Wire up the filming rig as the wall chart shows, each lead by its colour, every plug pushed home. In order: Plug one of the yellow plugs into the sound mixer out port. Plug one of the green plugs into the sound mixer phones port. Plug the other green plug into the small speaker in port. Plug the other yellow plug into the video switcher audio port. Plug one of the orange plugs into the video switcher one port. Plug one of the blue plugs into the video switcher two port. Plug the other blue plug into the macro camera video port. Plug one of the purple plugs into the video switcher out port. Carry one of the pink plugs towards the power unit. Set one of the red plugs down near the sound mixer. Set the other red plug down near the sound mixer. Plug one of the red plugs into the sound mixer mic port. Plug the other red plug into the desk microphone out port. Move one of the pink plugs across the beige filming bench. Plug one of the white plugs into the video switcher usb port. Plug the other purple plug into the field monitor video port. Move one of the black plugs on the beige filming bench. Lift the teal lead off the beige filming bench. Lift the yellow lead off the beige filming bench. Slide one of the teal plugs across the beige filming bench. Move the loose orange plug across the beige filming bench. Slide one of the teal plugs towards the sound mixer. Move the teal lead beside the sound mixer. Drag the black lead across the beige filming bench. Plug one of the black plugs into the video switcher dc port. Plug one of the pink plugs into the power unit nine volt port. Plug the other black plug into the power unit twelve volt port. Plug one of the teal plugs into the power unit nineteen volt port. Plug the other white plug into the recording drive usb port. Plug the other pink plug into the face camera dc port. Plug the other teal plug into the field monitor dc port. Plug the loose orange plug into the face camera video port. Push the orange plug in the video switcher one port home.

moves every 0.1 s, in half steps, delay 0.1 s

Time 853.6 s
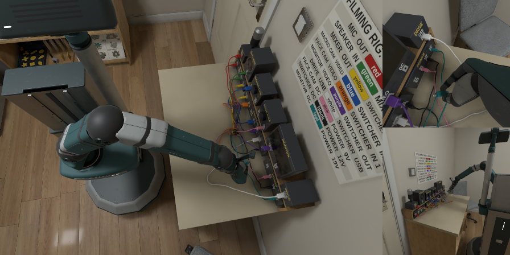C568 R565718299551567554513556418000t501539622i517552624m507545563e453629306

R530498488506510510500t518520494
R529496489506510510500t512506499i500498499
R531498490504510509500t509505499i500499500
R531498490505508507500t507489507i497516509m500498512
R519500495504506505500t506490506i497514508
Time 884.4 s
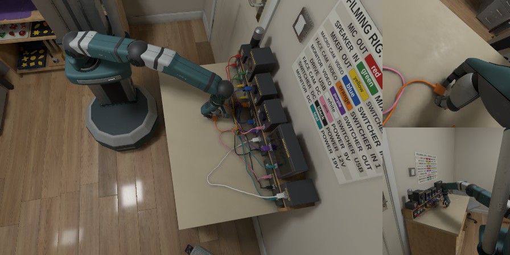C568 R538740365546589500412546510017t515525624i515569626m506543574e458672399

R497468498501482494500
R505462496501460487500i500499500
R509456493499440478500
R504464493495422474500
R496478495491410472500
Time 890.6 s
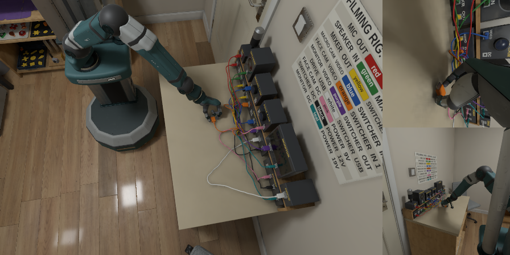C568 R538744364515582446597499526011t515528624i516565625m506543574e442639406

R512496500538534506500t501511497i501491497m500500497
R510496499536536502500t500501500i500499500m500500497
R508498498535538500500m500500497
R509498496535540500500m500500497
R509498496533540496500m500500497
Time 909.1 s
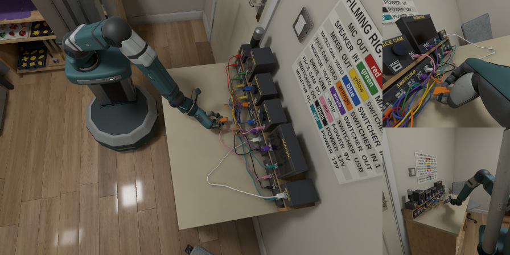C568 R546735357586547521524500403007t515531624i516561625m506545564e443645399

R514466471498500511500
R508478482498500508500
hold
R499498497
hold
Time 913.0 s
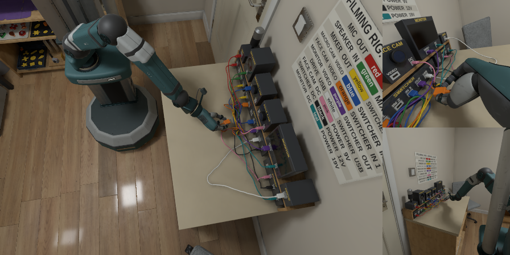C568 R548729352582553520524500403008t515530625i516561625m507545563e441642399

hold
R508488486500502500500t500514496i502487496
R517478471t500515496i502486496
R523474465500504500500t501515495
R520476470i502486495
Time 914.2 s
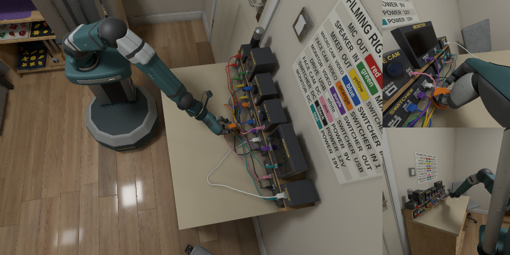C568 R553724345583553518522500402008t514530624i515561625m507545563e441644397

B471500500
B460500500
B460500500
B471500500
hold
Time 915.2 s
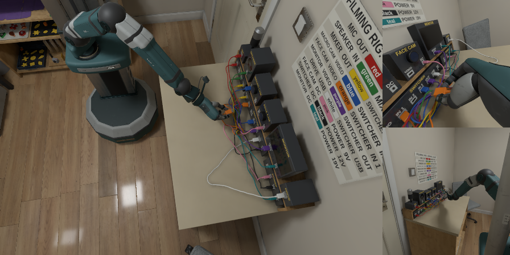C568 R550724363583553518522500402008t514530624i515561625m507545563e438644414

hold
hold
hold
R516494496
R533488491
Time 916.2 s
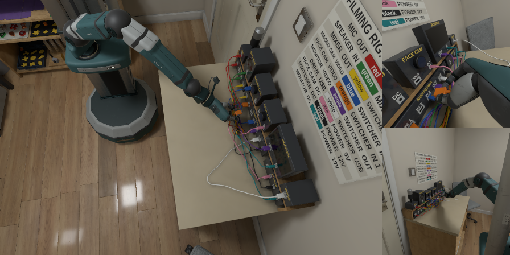C568 R562720360583553520523502403008t514530624i515561625m507545563e442650413

R540492487501500498500t502516495i503485495
R537496489501500498500
R531496490t502515496i502486496
R527496490
R523496493501500498500
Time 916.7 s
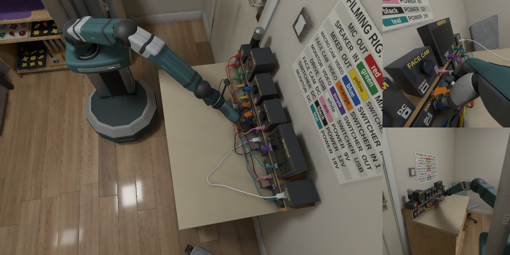C568 R571719357582552521523503403008t514530624i516561625m507545563e447658412

R514500496i502486495
hold
R500500500500500500500
hold
hold
hold
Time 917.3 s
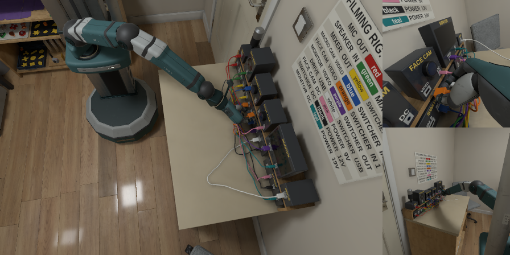C568 R574719356583552522523504403008t515530624i515561625m507545563e449662411

hold
hold
R506498497499500495500
R515498495497500489500
hold
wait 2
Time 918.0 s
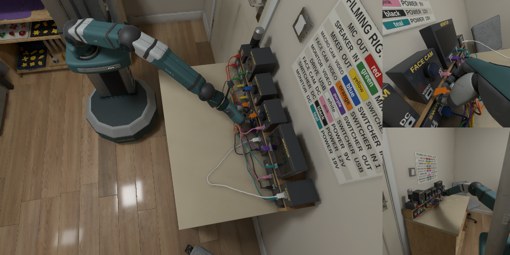C568 R576718356585549521523501403008t515530624i515561625m507545563e450665411

hold
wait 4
R502500501498500499500
R506500501497498498500
R508500502
R508500502
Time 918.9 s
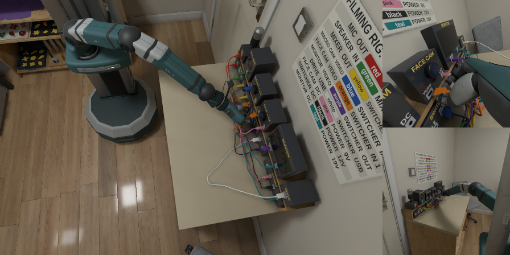C568 R577718356585548520524500403008t515530624i515561625m507545563e450665411

R510498503
R511500502
hold
Rt502518495i503483494
Rt503521493i504480492
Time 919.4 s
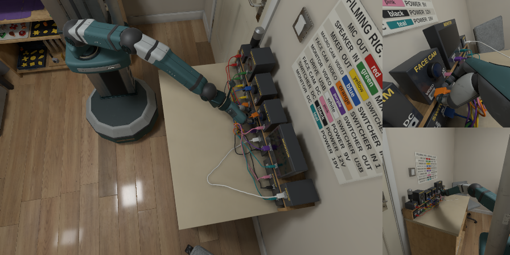C568 R578718356585548521524500403008t514530624i515561625m507545563e451668411

Rt503524491i504477490
Rt504527490i504475489
R502500501t504531487i504471486
R502500508498498499500
R503500518i505471486
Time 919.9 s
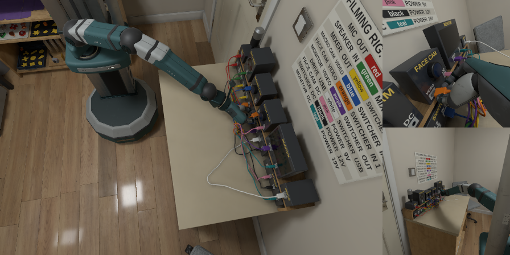C568 R578718357585548521524500403007t514531624i517560625m507545563e451668411

R507500523500496500500t505529488
R514502524
R516504523500496500500
R518504524
R514502524500496500500
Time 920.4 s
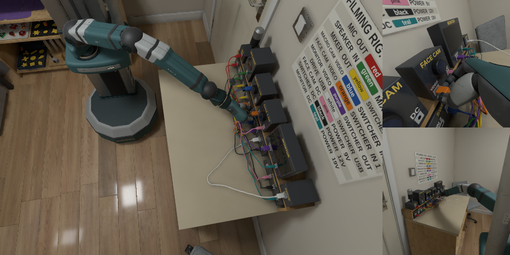C568 R580718360585548522526499403006t515533624i515563625m507545563e451667412

Rt502526489
R509500519
Rt502524490
hold
R511502516
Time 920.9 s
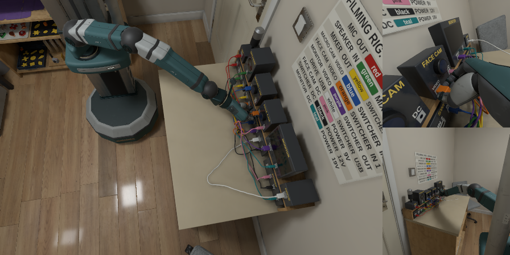C568 R580718360585548523526499403005t515535623i515565626m507545563e452668412

R514502513500498500500
hold
R511502513
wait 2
R507500511t501512496i503482494
R507500509t500499500i500499500
R503500506500500500500t500498500i500502500
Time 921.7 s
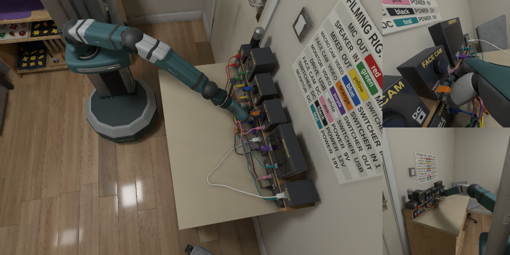C568 R580718360585548522526499403005t514534623i515564626m507545563e452668412

R500498504t500496500i500503500
R493490500t500492500i500504499m500500502
R485482498t501492501i501503499m500499507
R479476497500502500500m500498508
R477474500i501499500m500499507
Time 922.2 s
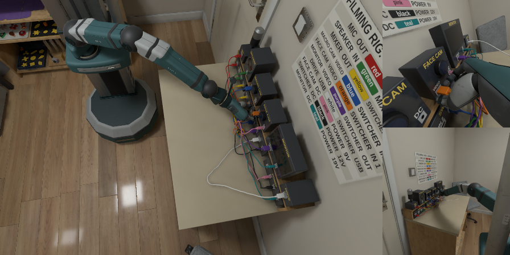C568 R579717360585548522526499403015t514527624i515571625m507544565e451665412

R476476514499498506500i500498500m500500505
R478484529496494514500
R483500545494488522500
R491518555495486525500
R500536551495486520500m500500501
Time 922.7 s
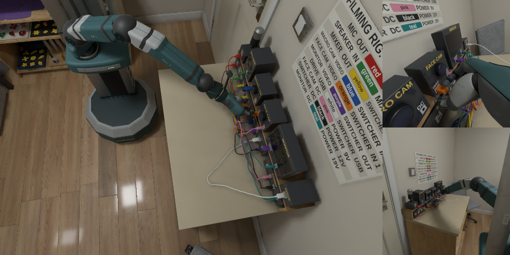C568 R573713365580556524529499404017t515524624i515570625m507543573e447655415

R507546539498490515500
R509548528497492512500
R508540526498492508500
R504524516
hold
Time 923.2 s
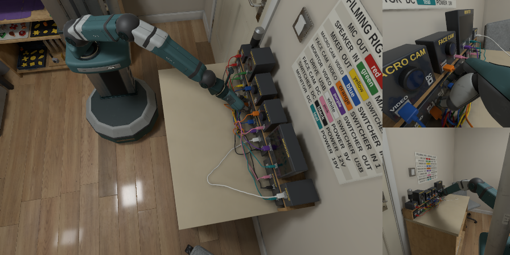C568 R574724375569566529538501407017t515524624i515570625m507543574e449658417

hold
hold
R499514509
R502530517499498502500
R503538523499496502500
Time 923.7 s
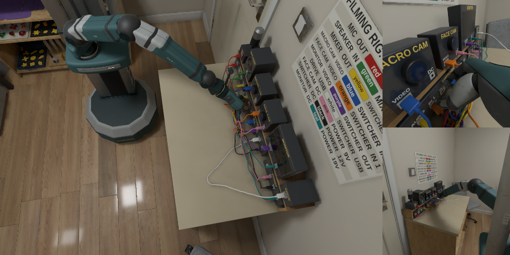C568 R574727377568567529539501408017t515524624i515570625m507543574e450658418

R506538522
R506538517500498500500
R506534510
R506530506
R505524503
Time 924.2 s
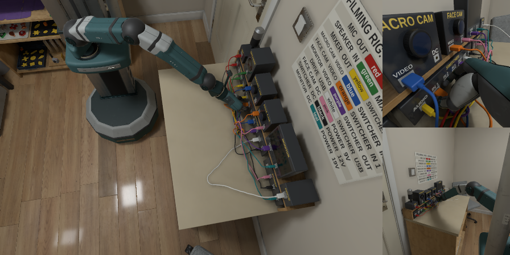C568 R575736381567567531541501409017t515524624i515570625m507543574e452663418

R502516501500500500500
Rm499500500
hold
R500500500
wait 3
R502500501m500501500
hold
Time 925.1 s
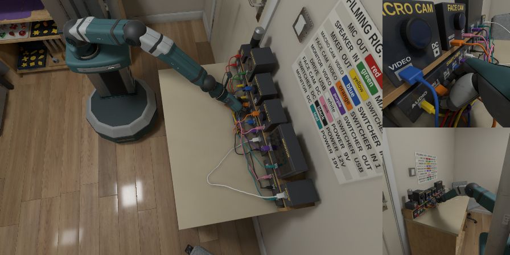C568 R576739381567567531541501409017t515524624i515570625m506543574e453666418

Rm501501501
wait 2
Rt500505500i500496500m500499500
hold
Ri500496500
Rt500499500i500496500
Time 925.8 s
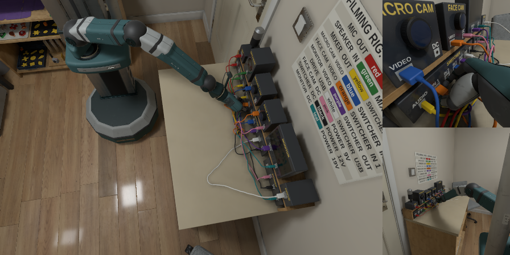C568 R576739381567567531541501409013t515527624i515567625m507544575e454666418

Ri500496500
Rt500505499i500496499
R499500502t501518495i502485495m500500497
Rt502524492i503479492
Rm500500497
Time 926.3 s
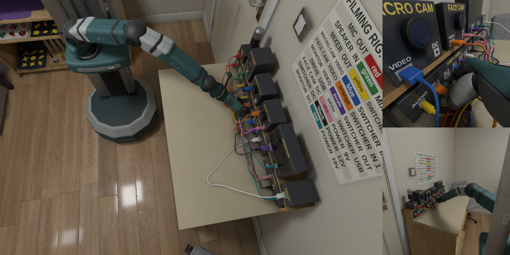C568 R576739381567567531541501409008t516530624i515564625m507543573e453666418

Rt502522492i504478491m500500497
Rt502524492i504476491m500500497
Rt502524491i504475490m500500497
Rt502526490i505474489m500500497
Rt502527489i505472488m500500497
R502500501t503529488i506471487m500500497
R505500503m500500497
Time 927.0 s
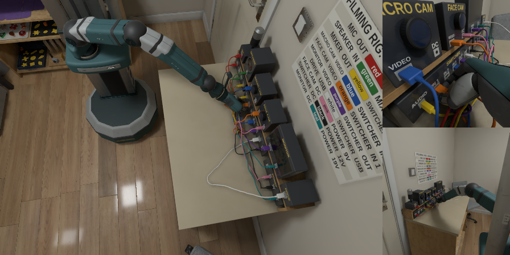C568 R576739381567567531541501409007t516532624i515564625m507544567e453666418

R509498505m500500497
R510500506
R510502506i506471487m500501498
hold
hold
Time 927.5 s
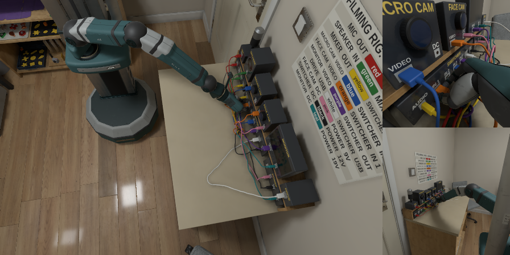C568 R577739381567567531541501409006t515533624i515563625m507544563e454667418

R509502508500498500500
R513500510
R513502510
hold
hold
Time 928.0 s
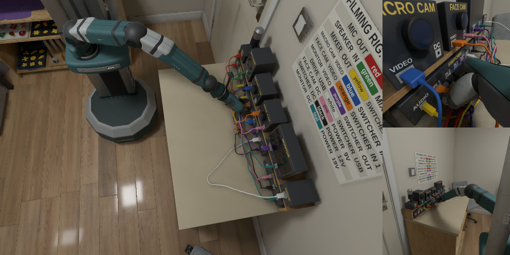C568 R577739381567567531541501409007t515533624i515563625m507545563e454668418

R508502507t503525490i505473489m500500501
R506500506t502513496i503486496m500500502
R502500504t501497500i501501500m500500506
R501500503500500500500t500492501i500506501m500499506
R499498502t500491501i499506500m499499506
R495494501i499505500m499500505
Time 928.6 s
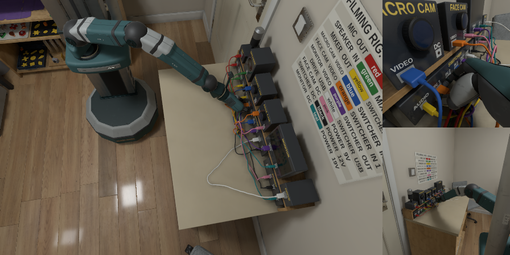C568 R577739381567567531541501409013t515528624i516567626m507544568e454667418

R494488499t500498500m499500505
R491480495i500499500m500500506
R491468492500502500500m500500505
R489460491i500498500m500500501
R488456488500502500500
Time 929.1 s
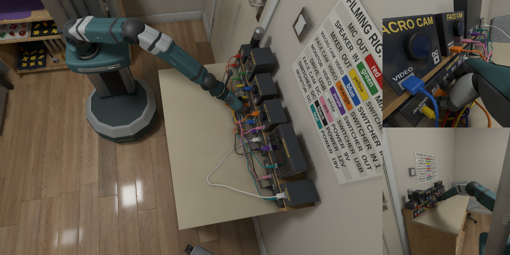C568 R575734380567567531540501408018t515524624i515570625m506544576e452663418

R487454486500502500500m500500498
R481450482500504500500
R471450483500504500500
R457450486500504500500
R449450491500504500500
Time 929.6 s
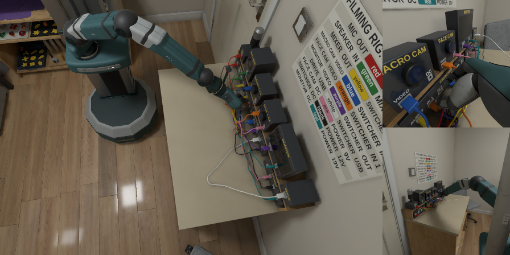C568 R570721376568567528538501407017t515524624i515569625m506544574e448654418

R450454494500504500500
R459464495
R476480498
R491492499
R500498500
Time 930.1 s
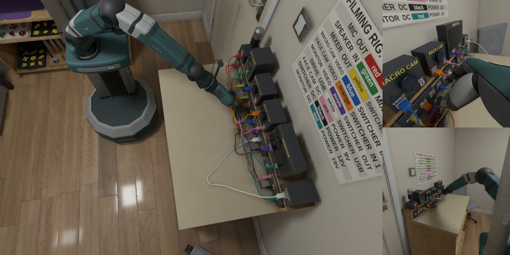C568 R560713374569567527535501406017t515524624i515569625m506544574e439642419

R502500501500500500500
R496498500t500494500i500506500
R476490498500502500500t500485500i500515500
R451478497500504500500
R426466496500506500500
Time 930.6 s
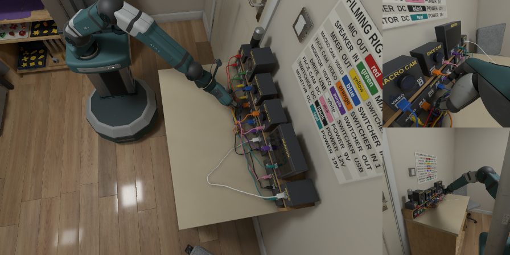C568 R557711374570567526534501406031t515515625i515579626m506544574e438640420

R410460496500506500500
R406458494500508500500
R408458495502508501500
R423466497501506503500
R444476497501504503500
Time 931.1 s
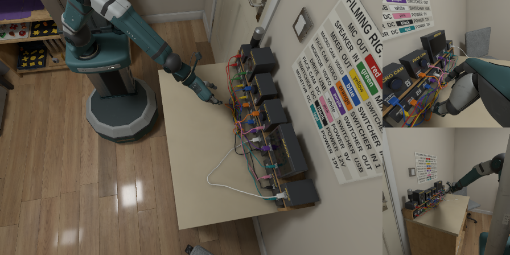C568 R534701372572567521528501404040t515509624i515584625m506544574e421625424

R470488499
R489496498
R498500499500500500500
hold
hold
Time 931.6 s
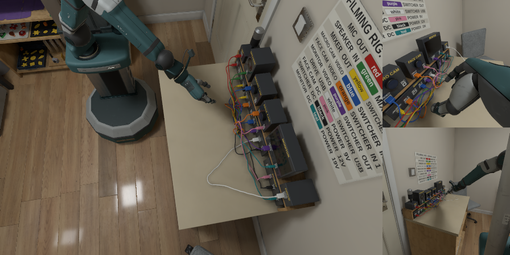C568 R529699372571567520527501404040t515509624i515584625m506544574e415621426

hold
hold
hold
hold
hold
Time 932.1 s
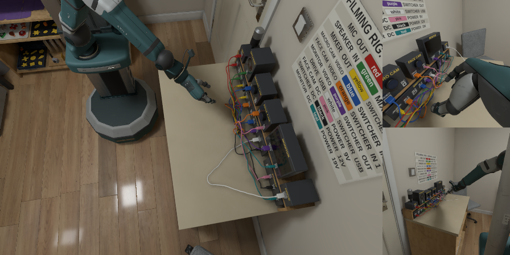C568 R529699372571567520527501404040t515509624i515584625m506544574e415621426

done
